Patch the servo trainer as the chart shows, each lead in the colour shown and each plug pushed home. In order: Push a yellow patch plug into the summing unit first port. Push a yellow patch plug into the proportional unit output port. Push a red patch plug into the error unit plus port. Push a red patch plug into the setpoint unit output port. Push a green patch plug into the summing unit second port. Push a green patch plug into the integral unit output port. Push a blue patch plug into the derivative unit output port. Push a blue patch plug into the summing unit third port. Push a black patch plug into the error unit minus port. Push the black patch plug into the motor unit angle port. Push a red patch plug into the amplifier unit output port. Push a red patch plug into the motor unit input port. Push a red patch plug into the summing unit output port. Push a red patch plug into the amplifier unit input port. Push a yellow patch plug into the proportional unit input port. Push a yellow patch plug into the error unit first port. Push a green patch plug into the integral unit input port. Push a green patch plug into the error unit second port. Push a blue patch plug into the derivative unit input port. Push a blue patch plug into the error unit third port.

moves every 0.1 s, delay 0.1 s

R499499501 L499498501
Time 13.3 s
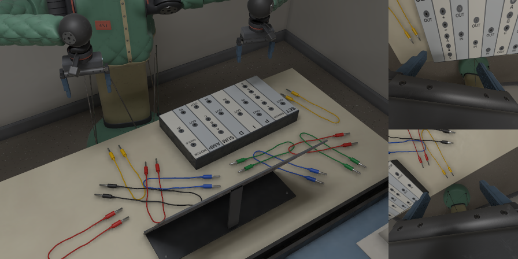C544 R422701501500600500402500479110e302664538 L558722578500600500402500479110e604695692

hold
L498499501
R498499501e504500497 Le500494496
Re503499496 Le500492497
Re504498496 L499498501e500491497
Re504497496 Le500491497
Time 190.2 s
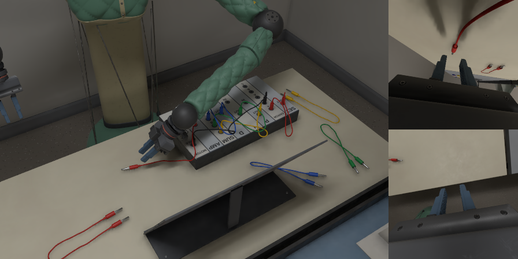C544 R358726499522591465416500446029e245703590 L455770498430569480528500404030e571700605

L487517497
L489514498500498500500
L493511499
L496506499
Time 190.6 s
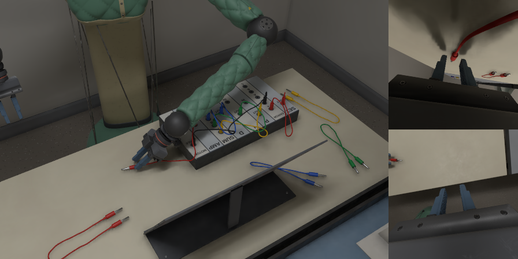C544 R357726498522591465416500446029e245703590 L449778496431569479530501404030e566705602

L496503500
hold
L500500501
L501499501499500500471
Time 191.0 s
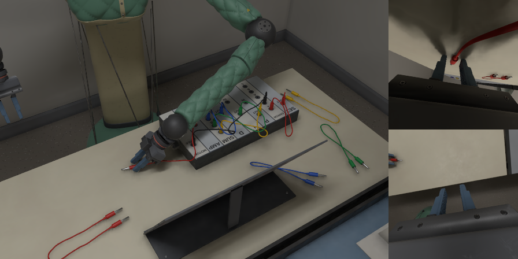C544 R357726499522591465416500446029e245703590 L448780496431569479530500404030e564706601

L500498501
hold
hold
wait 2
L501486501e500493495
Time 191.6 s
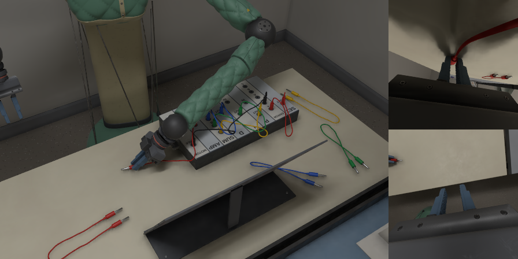C544 R357726499522591465416500446029e245703590 L448780496431569479530500404013e564706601

L502473502501500498500
L504463504502504492500
L506458507504509486500
L509456508505512482500
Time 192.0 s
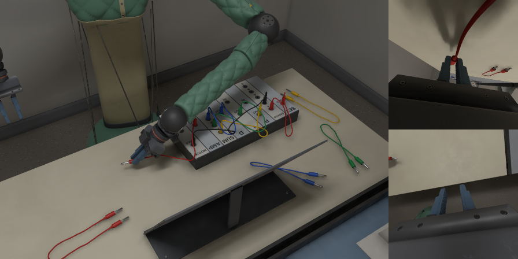C544 R358726499522591465416500446029e245703590 L449770496434573481527499404013e567698599

L510455509504513478500e492451471
L512456510503514477500e489449471
L514457511503514477500e488452475
L520459513502514476500e488455479
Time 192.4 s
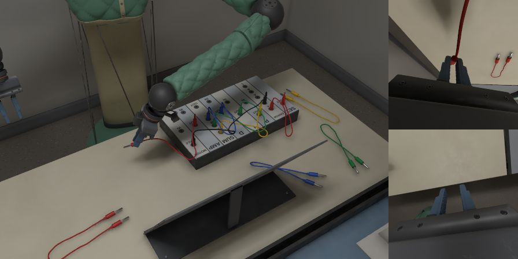C544 R357726498522591465416500446029e245703590 L453751500457590495509499400013e566677589

L525461514500514476500e490458484
L531468515499514476500e493461489
L536477516498514476500e497465494
L541486516496514477500e502472501
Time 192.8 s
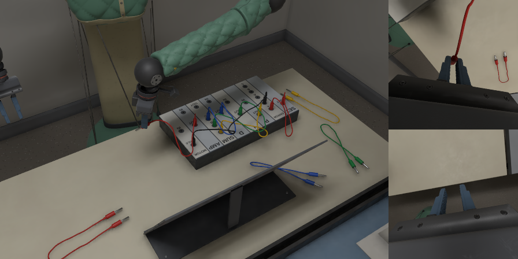C544 R358726499522591465416500446029e245703590 L463736505491600500487499401013e564657585

L544492516495514477500e505477505
L545496519494514477500e505480506
L542501524493513477500e508485509
L531503530491513478500e506489507
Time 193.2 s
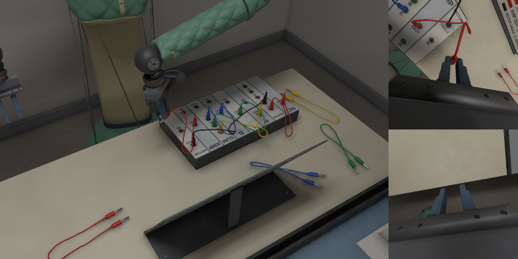C544 R358726499522591465416500446029e245703590 L481732512524597491466499406013e568645588

L521508535490514478500e501495502
L510519532489514479500e494503493
L502530525489513480500e485511482
L498534515492509486500e481518479
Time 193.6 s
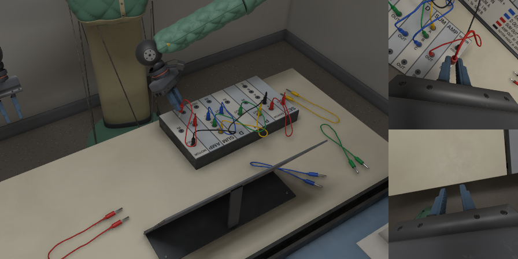C544 R357726499522591465416500446029e245704590 L491735524546584472450499413013e570642590

L497533507495505492500e485520483
L499527504e490518489
L500518502
L501509502
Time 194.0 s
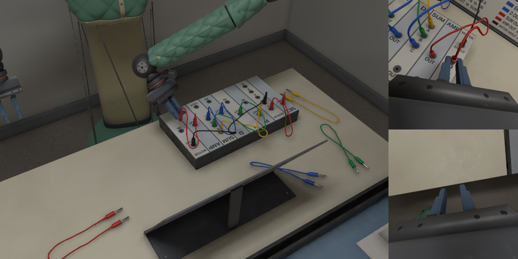C544 R357727498522591465416500446029e245704590 L490751529556571458440500420013e564649584

hold
hold
hold
L500501500
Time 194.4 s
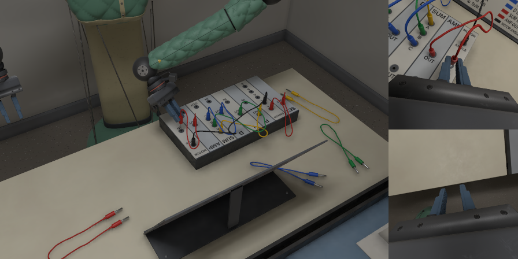C544 R358726499522591465416500446029e245703590 L490753529556571458440500420013e564651584

L501504500499500499500
L501505501
L501504501
L501505501
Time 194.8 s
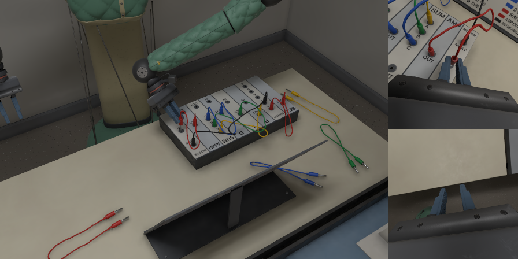C544 R357726499522591465416500446029e245704590 L490755529557570457440500420013e563652583

L500506502
L500503502
hold
L501499501
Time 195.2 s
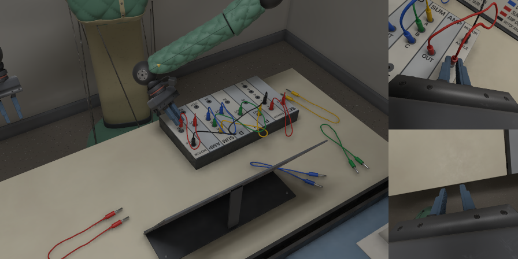C544 R357726499522591465416500446029e245703590 L490758529557570457440500420013e562654583

hold
L500500501
L500504501
L500508501e496505496
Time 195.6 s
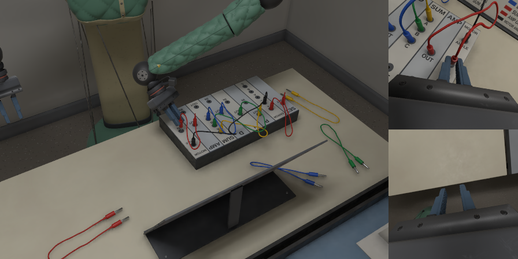C544 R357726499522591465416500446029e245703590 L490758529557570458440500420013e563654583

L501510501e496505496
L501511501
L501510501
L501512501501501502500
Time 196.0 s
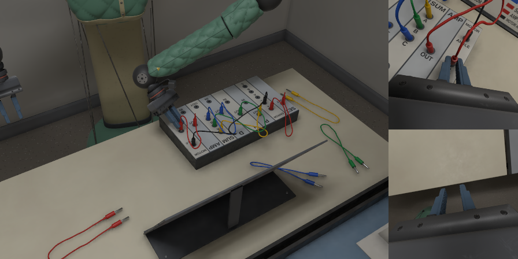C544 R357726499522591465416500446029e245703590 L490761529558569457440500420013e561656581

L501513501
L500510501
hold
hold
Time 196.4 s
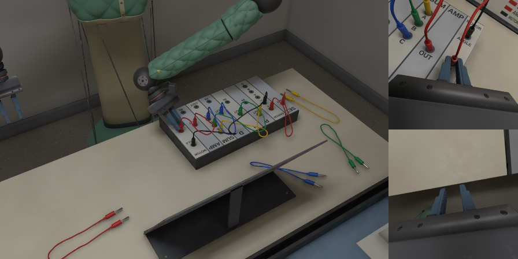C544 R358726499522591465416500446029e245703590 L490763529557570457440500420013e561658581

L500502501
L500498501
hold
L500497501
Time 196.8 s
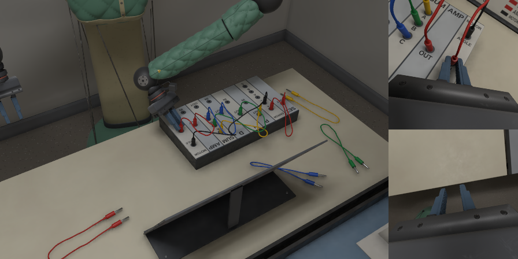C544 R358727498522591465416500446029e245703590 L490763529557570457440500420013e561658582

Le497497497
hold
hold
L500497502500500500516
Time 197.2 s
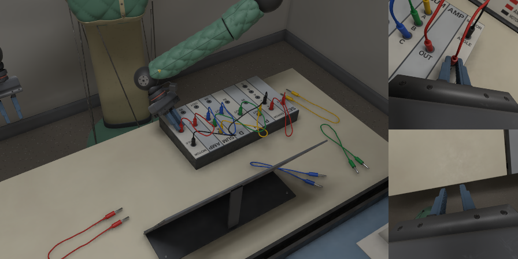C544 R357726499522591465416500446029e245704590 L490763529556571458440500420013e561657582

hold
hold
hold
hold
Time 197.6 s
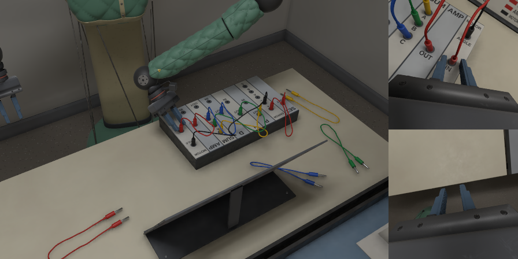C544 R357726499522591465416500446029e245704590 L490763529556571458440500420029e561656582

hold
L501500500
hold
hold
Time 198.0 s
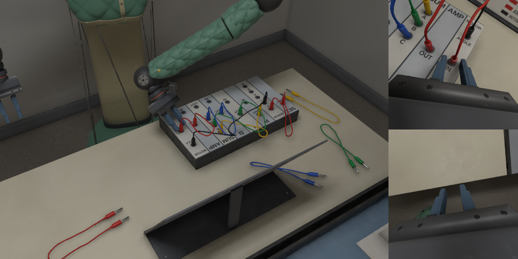C544 R357726499522591465416500446029e245704590 L490763528556571458440500420029e561657582

R510504493502504498500 L495488506
R520509484505508496500 L490475509
R527513479510513494500 L488464510e498483497
R529513477513517492500 L490457511500501501500
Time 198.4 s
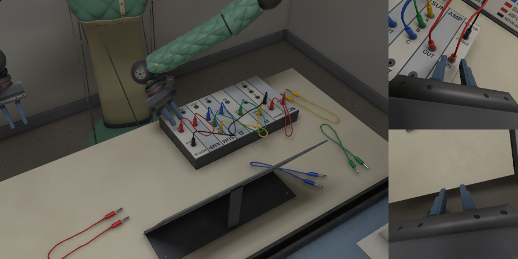C544 R363730494524592469412507453029e251709586 L487756531556571458440500420029e562655582

R529514477514519491500 L496453510502505503500e513472513
R529514477515519491500 L507452510505510505500e526466528
R531514477516519491500 L527461510507513507500e540468548
R531514477516518491500 L545474509507514508500e550478566
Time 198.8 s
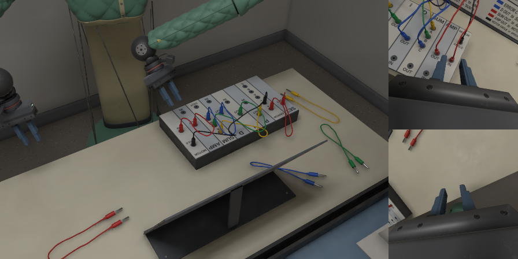C544 R376737482530594483405527484029e268721574 L487736535548576456431501427029e568642589

R533514475517518492500 L554483508508514508500e551487575
R532515474518517493500 L555488507509514507500e542493573
R532516473519517493500 L555491506509514506500e535496570
R530517473520516494500 L553492506509514506500e529503567
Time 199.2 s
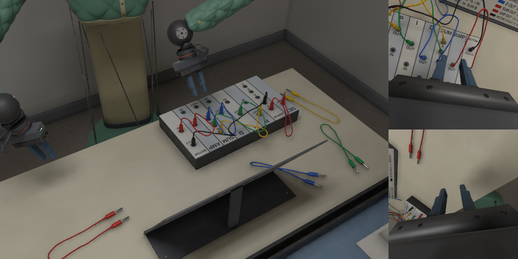C544 R390744471539592500409538518029e287729565 L510730537529586458417500444029e590634621

R531516473520515495500 L553493506509514505500e525515564
R531517474520515496500 L551494507509513505500
R533515472521515496500 L548495506508512504500
R533516471521514497500 L541495504507510502500
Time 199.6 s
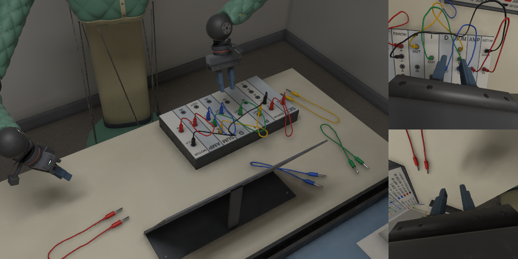C544 R402751460547587516419535547029e309732555 L531728540515592465408500460029e601638651

R532517471521513499500 L533497504505506501500
R532517471522513500500 L525497503502503500500
R531515474520511500500 L514497503
R527512479516509501500 L503497502500500500500e499496494
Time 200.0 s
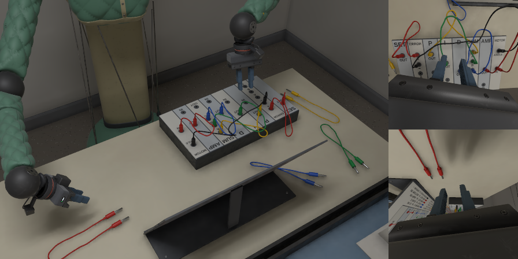C544 R418759447554577535432516571029e336726543 L547727541509595470405500470029e604641663

R521514487512507501500
R514518497506504501500 L498498501
R507516502502501501500
R502505502
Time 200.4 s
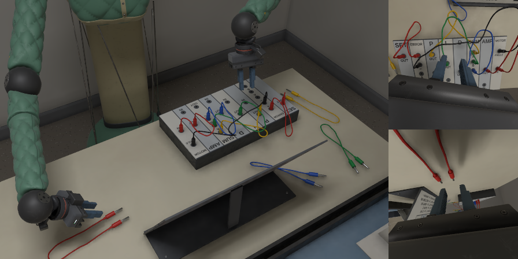C544 R428766440558569544439500579029e355716537 L548727541509595470405500470029e604640664

hold
hold
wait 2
L498498501
L497498500
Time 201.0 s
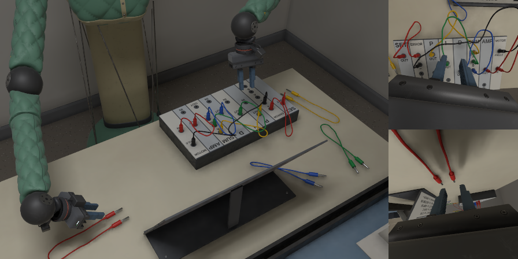C544 R429768440557569544439500579029e356715536 L548727541509595470405500470029e604640664

hold
hold
hold
R503506506500501500500
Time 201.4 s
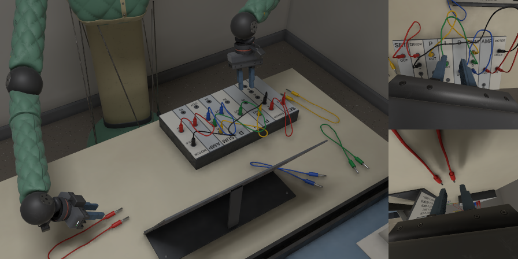C544 R429768440557569544439500579029e356715536 L548727541509595470405500470029e604640663

R507514509
R509517510
R508515509
R506513508
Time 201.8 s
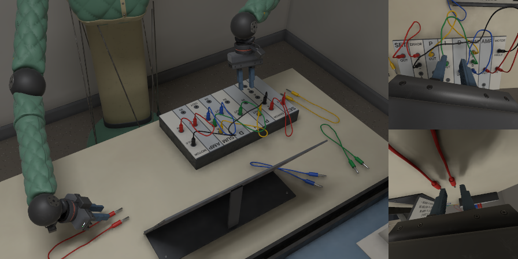C544 R433775443557569544440500580029e358718538 L548727541509595470405500470029e604640663

R504510507
R503506505500501500500
R501504504
R500501503
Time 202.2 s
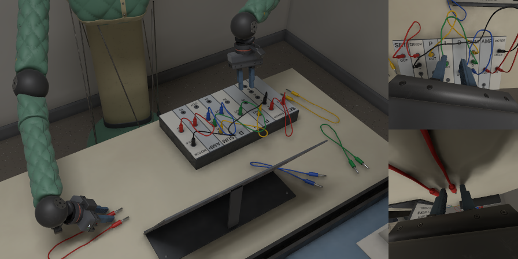C544 R435779445557569543440499580029e359720539 L548727541509595470405500470029e604640663

hold
hold
R499497503500500500471
hold
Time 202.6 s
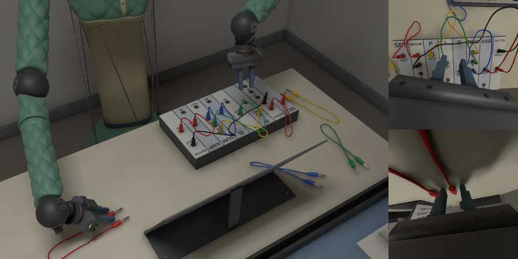C544 R435780445557569543440499580029e360721540 L548727541509595470405500470029e604640663

R499498502
hold
hold
hold
R499487504
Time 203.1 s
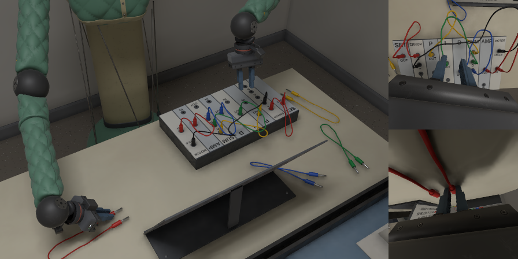C544 R435780445557570543440499580012e360721540 L548727541509595470405500470029e604640663

R499475508499499500500
R498466516496497500500
R498463526494493501500e478511506
R498463536490488503500
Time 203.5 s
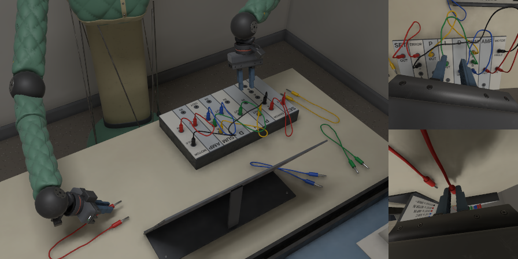C544 R435771449556571542439501579012e353726542 L548727541509595470405500470029e604640663

R499465543486483504500
R500469548484481504500
R500473550484481504500e471500504
R501477552484481503500e468492500
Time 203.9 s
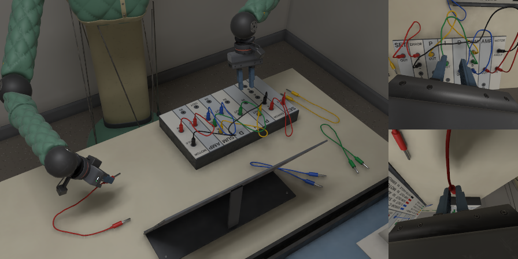C544 R435756467542583537422512562012e338732548 L548727541509595470405500470029e604640663

R503478552485480502500e475493500
R509479553485480502500
R515480552484480501500
R521481551484480501500
